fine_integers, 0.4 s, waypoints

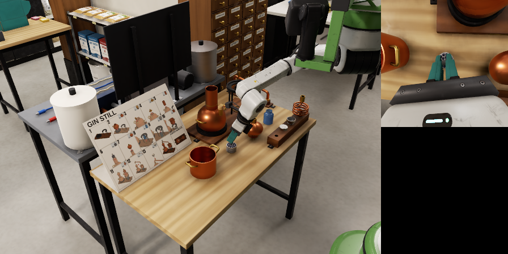R 731 1 68, 41 1 -91, 0 -100 -1, 12. Base. Camera 278 1081 921, 43 -71 -56, -87 -50 -4
73105,128,6783,-30677,0,-6517,1228,0,0,0

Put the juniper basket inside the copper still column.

77192,-2664,21101,-30832,1105,-6612,0,1,3,1
